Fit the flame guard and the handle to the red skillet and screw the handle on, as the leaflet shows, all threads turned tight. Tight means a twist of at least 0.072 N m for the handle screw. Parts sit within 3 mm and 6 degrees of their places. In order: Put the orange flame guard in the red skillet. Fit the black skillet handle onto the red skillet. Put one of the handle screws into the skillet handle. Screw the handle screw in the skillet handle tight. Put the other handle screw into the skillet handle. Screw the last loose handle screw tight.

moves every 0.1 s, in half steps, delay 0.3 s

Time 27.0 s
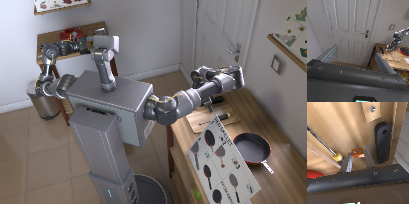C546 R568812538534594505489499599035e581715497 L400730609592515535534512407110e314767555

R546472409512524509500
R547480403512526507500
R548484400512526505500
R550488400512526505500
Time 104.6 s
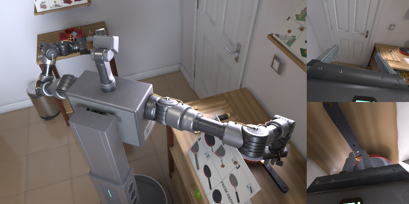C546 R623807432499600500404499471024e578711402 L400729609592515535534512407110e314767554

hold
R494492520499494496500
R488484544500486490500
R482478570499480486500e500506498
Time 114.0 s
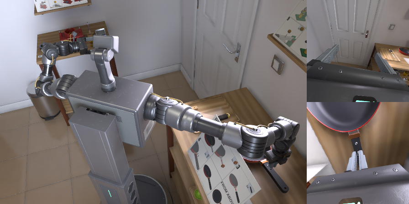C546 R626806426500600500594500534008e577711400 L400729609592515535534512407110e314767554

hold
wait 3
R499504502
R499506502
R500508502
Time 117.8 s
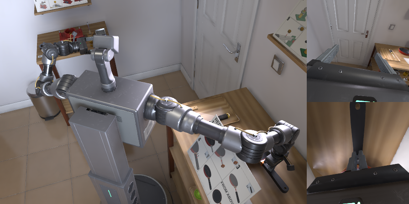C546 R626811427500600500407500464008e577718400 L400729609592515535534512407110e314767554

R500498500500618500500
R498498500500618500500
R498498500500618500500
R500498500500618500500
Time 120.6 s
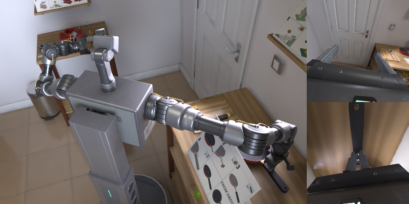C546 R626810427500600500428500431013e578709403 L400729609592515535534512407110e314767554

R500500500500384502500
R500498500500382500500
R500498500500382500500
R500498500500384500500e501490506
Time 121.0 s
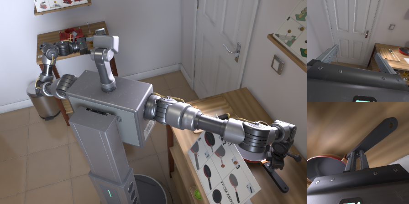C546 R626811427500600499503499400013e579707404 L400729609592515535534512407110e314767554

R498500500500384502500
R498500500500382502500
R500500500502382500500
R500500500502382500500
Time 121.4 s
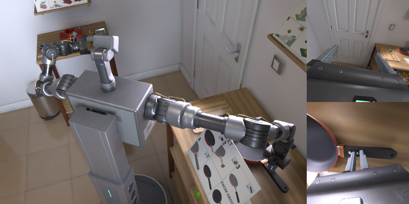C546 R626810427500600499576500435013e579705406 L400729609592515535534512407110e314767555

R500498500500390500500e501490506
R500498500500430500500
R500500500500472500500
hold
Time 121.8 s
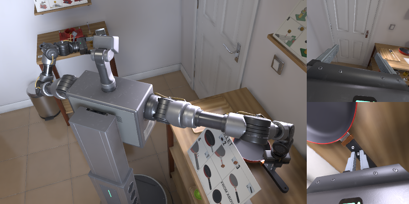C546 R626810427500600500599500513013e580702408 L400729609592515535534512407110e314767555

hold
R502500500
R502500500500500500487
hold
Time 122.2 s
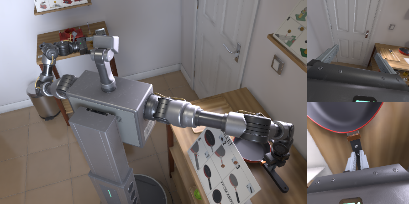C546 R626810427500600500594500534013e580702408 L400729609592515535534512407110e314767554

hold
hold
R500500500500508500500
R500500500500548500500
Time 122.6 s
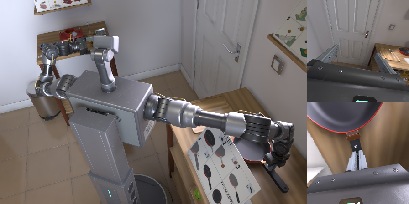C546 R626810427500600500594500534007e580702408 L400729609592515535534512407110e314767554

R500500500500590500500
R500500500500612500500
R500500500500616500500
R500500500500618500500
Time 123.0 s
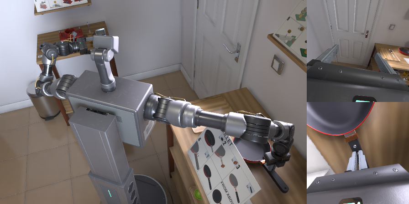C546 R626810427500600500600500502007e580703407 L400729609592515535534512407110e314767554

R500500500500618500500e495516487
R500500500500618500500
R500500500500618500500
R500500500498618500500
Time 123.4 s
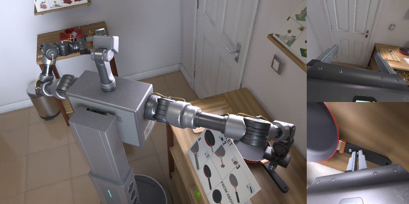C546 R626810427500600500569500428007e579705406 L400729609592515535534512407110e314767555

R500500500498616500500
R500500500500616500500e495514489
R500500500500618498500
R500500500500620500500
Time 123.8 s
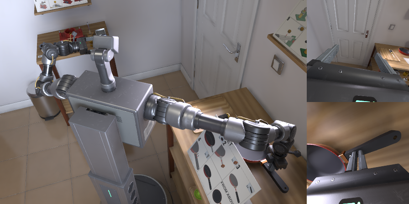C546 R626810427499600500493500400007e579708404 L400729609592515535534512407110e314767555

R498500500500616500500
R498500500500616500500
R498500500500618500500e496514491
R500500500500618500500
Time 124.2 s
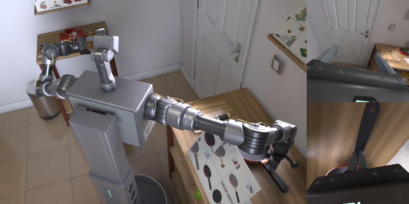C546 R626810427500600500421500439007e578710402 L400729609592515535534512407110e314767554

R500500500500618500500
R500500500500616500500
R500500500500618500500
R500500500500618500500e499516494
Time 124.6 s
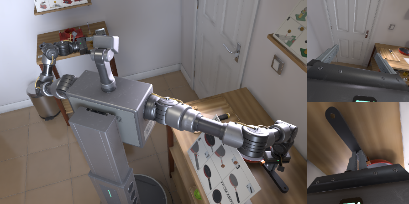C546 R626811427500600500402500517007e578713401 L400729609592515535534512407110e314767554

R500500500500618500500
R500500500500618500500
R498500500500618500500
R500500500500618500500e497518495
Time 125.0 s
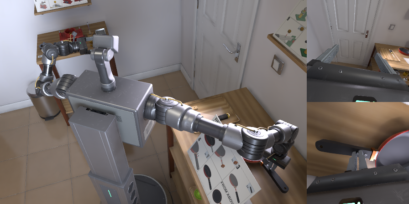C546 R626811427500600500447500585007e577716400 L400729609592515535534512407110e315767554

R500500500500610500510
R500500500500572500506
R500500500500528500500
hold
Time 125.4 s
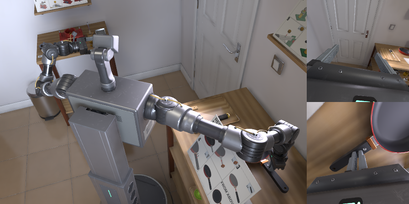C546 R626811427500600500526500597007e577719400 L400730609592515535534512407110e314767554

R500498500500492500500
R500498500500452500500
R500500500500410500500
R498500500500386500500
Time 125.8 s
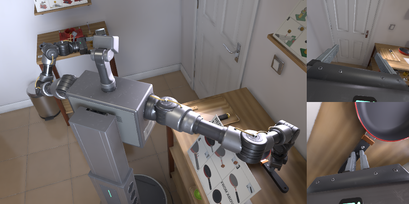C546 R626811427500600500536500593013e577719400 L400729609592515535534512407110e314767554

R500500502500382500500
R500500500500384500500e500492500
R500500500500382500500
R500498500500382500500
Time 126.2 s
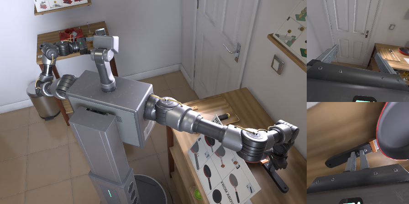C546 R626810427500600500466500594013e577716400 L400729609592515535534512407110e314767554

R500498500500382500500
R500500500500382500500
R500500500500382500500e503492505
R500500500500382500500
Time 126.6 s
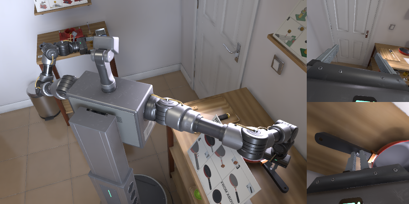C546 R626810427500600500407500538013e577713401 L400729609592515535534512407110e314767555

R500500500500382500500
R500502500500382500500
R500500500500384500500
R498500500500382500500e500494502
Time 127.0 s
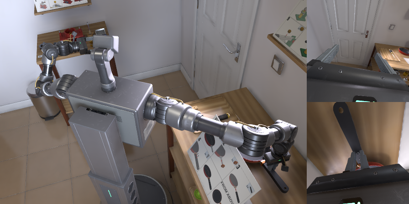C546 R626810427500600500410500456013e578711402 L400729609592515535534512407110e315767554

R500498500500382500500
R500498500500384500500
R500500500500382500500
R500500500500382500500
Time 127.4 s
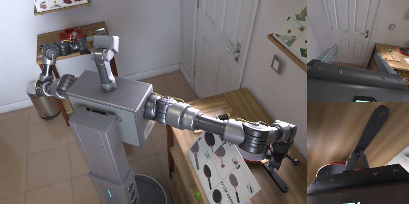C546 R626811427500600500472500404013e578709403 L400729609592515535534512407110e314767554

R500500500500382500500
R500500500500382500500e501488506
R500500500500384500500
R500500500500382502500
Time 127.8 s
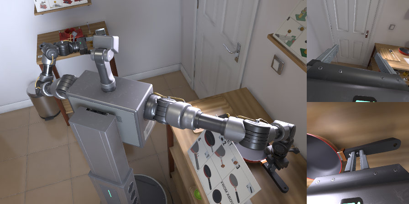C546 R626811427500600499552499415013e579706405 L400729609592515535534512407110e314767554

R500500500500382502500
R500500500500382500500e502488508
R500498500502390500500
R500498500502428500500
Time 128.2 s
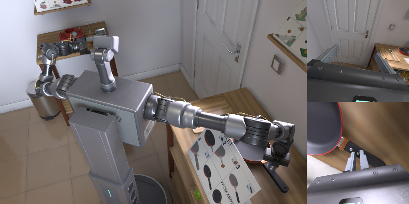C546 R626811427500600499598500481013e580703407 L400729609592515535534512407110e314767554

hold
hold
hold
R500500500498500500487
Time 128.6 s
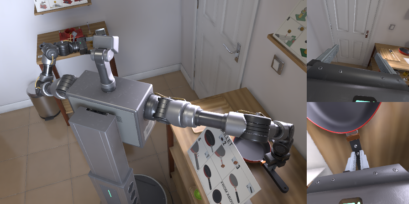C546 R626810427500600500594500533013e580701408 L400729609592515535534512407110e314767554

hold
R500500500500500500500
hold
hold
hold
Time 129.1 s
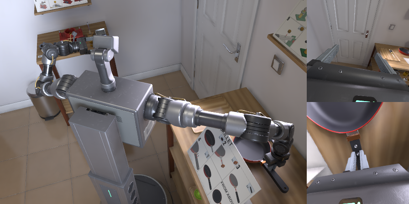C546 R626810427500600499594500533008e580702408 L400729609592515535534512407110e314767554

R500500500500526500500
R500500500500570500500
R500500500500604500500
R500500500500616500500e494516485
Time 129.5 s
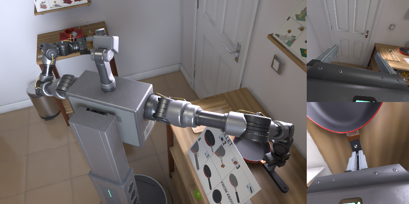C546 R626810427500600500596500528007e580702408 L400729609592515535534512407110e314767554

R500500500500616500500
R500500500500616500500
R500500500500618500500
R500500500500618500500
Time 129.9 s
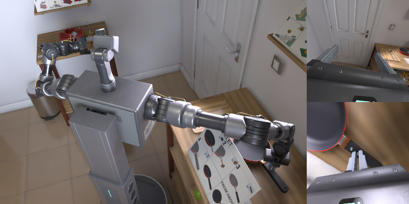C546 R626811427500600500588500453007e579705406 L400729609592515535534512407110e314767555

R498500500498616500500e495514489
R498500500498618500500
R500500500500618500500
R500500500500618500500
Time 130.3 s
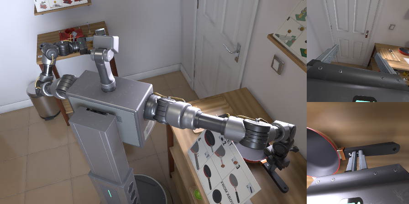C546 R626811427500600500524500403007e579707404 L400729609592515535534512407110e314767554

R500500500500616500500
R500500500500618500500e495518489
R500500500500618500500
R500500500500618500500
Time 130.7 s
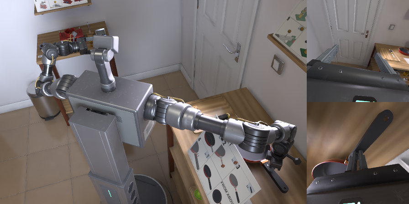C546 R626811427500600500445500417007e578709403 L400729609592515535534512407110e314767555

R500500500498618500500
R500500500498618500500
R500500500500618500500
R500500500500616500500
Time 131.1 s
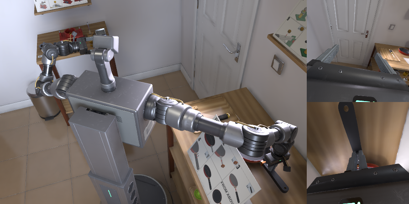C546 R626811427500600500401500486007e578712402 L400729609592515535534512407110e314767554

R500500500500616500500e496514491
R500500500500618500500
R500500500500618500500
R500500500500618498500
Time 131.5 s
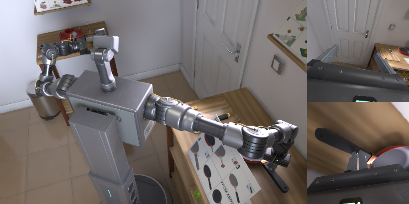C546 R626811427500600500423500564007e578714401 L400729609592515535534512407110e314767555

R500500500500618498500
R500500500500618500500e499518494
R500500498500592500510
R500500500500548500505
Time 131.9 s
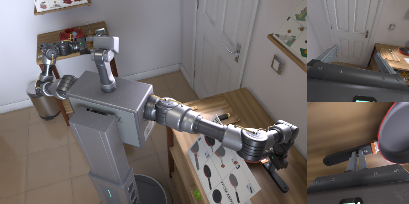C546 R626811427500600500496500600007e577717400 L400729609592515535534512407110e314767555

R500500498500514500500
hold
R500500500500476500500
R500500502500432500500
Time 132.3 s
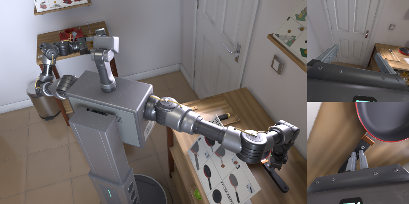C546 R626811427500600500538501593013e577719400 L400729609592515535534512407110e314767555

R500500502500400500500
R500498500500390500500
R498498500500388500500
R500500500500388500500e500494500
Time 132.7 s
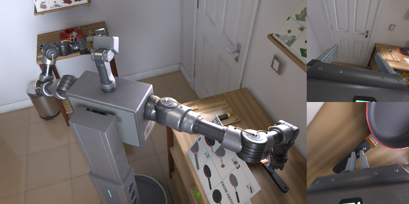C546 R626811427500600500499500600012e577717400 L400729609592515535534512407110e314767555

R500500500500388500500
R500500500500388500500
R500500500500386500500
R500500500500386500500
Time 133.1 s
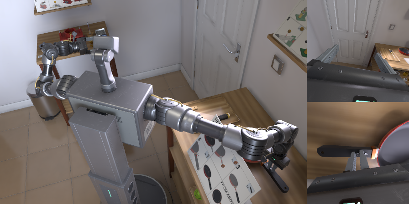C546 R626811427500600500428500569012e577715401 L400729609592515535534512407110e314767555

R500500500500388500500
R500500500500388500500e503492505
R500500500500386500500
R500500500500386500500
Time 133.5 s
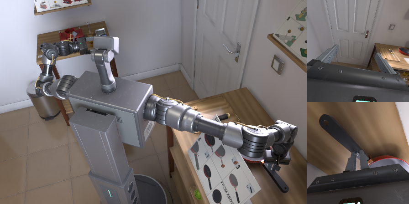C546 R626811427500600500400500497012e578712402 L400729609592515535534512407110e314767555

R500500498500386500500
R500498500500388500500e500492502
R500498502500390500500
R500500500500388500500
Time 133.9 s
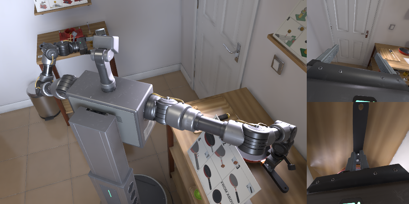C546 R626811427500600500434500425012e578710403 L400729609592515535534512407110e314767555

R500500498500386500500
R500500500500386500500
R500500500500388500500
R500500500500388500500e501492504
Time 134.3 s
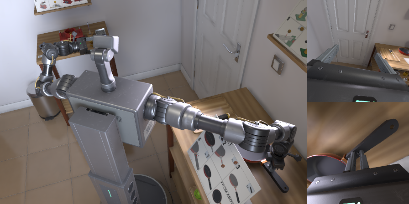C546 R626811427500600500507500400012e579708404 L400729609592515535534512407110e314767554

R500498500500388500500
R500500500500388500500
R500500500500388502500
R500500502500386502500
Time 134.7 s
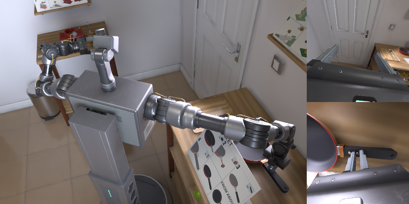C546 R626811427500600499576500435012e579705406 L400729609592515535534512407110e314767554

R500500500500388500500e501490506
R498500500502388500500
R500498500502410500500
R500500498500452500500
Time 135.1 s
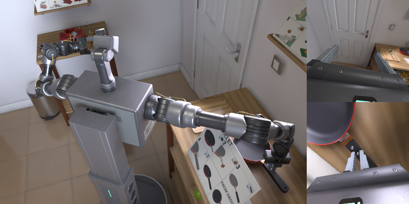C546 R626811427500600499600500509012e580703408 L400729609592515535534512407110e314767554

hold
R500500500
hold
hold
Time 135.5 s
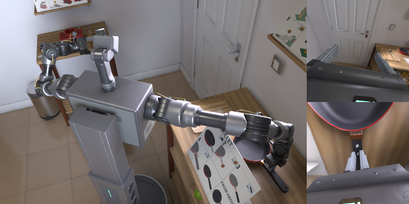C546 R626811427500600500588500548012e580701409 L400729609592515535534512407110e314767554

hold
R500500500500500500487
hold
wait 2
R500500500500508500500
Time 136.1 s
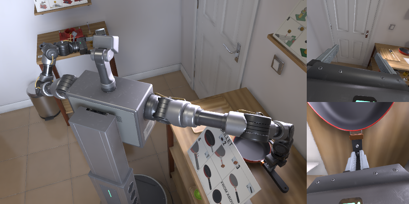C546 R626811427500600500588500548008e580701409 L400729609592515535534512407110e314767554

R500500500500546500500
R500500500500590500500
R500500500500614500500
R500500500500618500500e497520488
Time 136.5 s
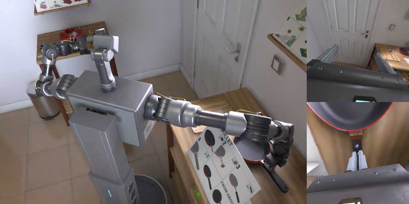C546 R626811427500600500593500537007e580702408 L400729609592515535534512407110e314767554

R500500500500616500500
R500500500500618500500
R500500500500618500500
R500500500500618500500
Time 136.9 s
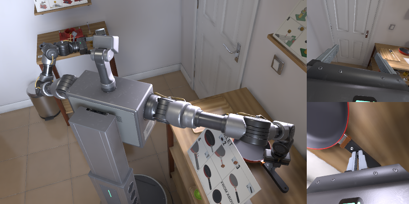C546 R626811427500600500591500458007e579705406 L400729609592515535534512407110e314767555

R500500500500618500500
R500500500500618500500e495514489
R500500500500616500500
R500500500500616500500
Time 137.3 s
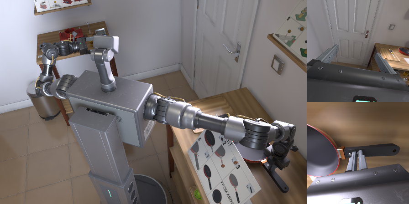C546 R626811427500600500529500404007e579707405 L400729609592515535534512407110e314767555

R498500500500618500500
R498500500500618500500
R498500500500616500500e496514491
R500500500500618500500
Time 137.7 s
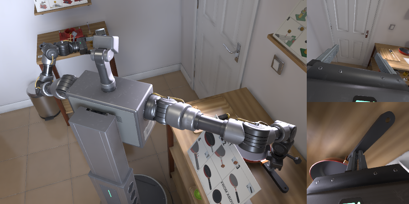C546 R626811427500600500448500414007e578709403 L400729609592515535534512407110e314767555

R500500500500618500500
R500500500500618500500
R500500500500618500500e499516496
R500500500500618500500
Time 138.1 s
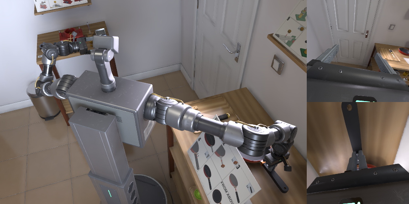C546 R626811427500600500402500481007e578712402 L400729609592515535534512407110e314767555

R500500500500618500500
R500500500500618500500
R500500500500618500500
R500500500500618500500e498516490
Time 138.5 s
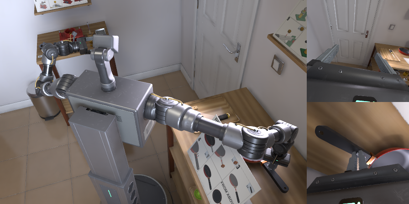C546 R626811427500600500420500560007e578714401 L400729609592515535534512407110e315767554

R500500500500618500500
R500500500500610500510
R500500500500572500506
hold
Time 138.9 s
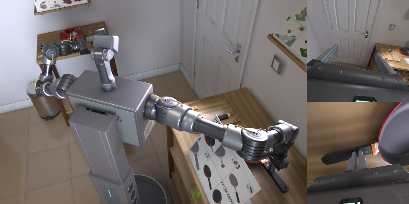C546 R626811427500600500490500600007e577717400 L400729609592515535534512407110e315767554

hold
R500498500500500500500
hold
R500500500500492500500
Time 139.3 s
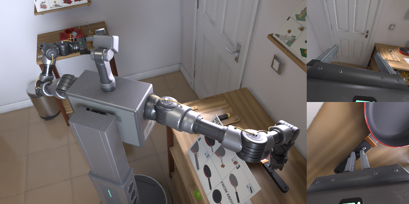C546 R626811427499600500522500598013e577718400 L400729609592515535534512407110e315767554

R500500500500454500500
R500500500500412500500
R498500500500388500500e500494502
R498500500500382500500
